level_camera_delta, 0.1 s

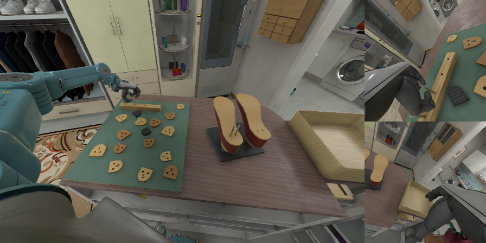R 500 109 71, 0 100 0, 45 0 89, 96, tips 15 -12 123, 21 106 124, 4 106 125. L -277 441 618, 0 100 0, -59 0 -81, 10, tips 17 -29 106, 18 -65 107, 7 -44 74. Base. Head 27 45. Camera 512, 0 70 71, 100 0 0

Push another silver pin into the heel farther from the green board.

R500500500 L500508500t500500500i499501500m500500500 E499500
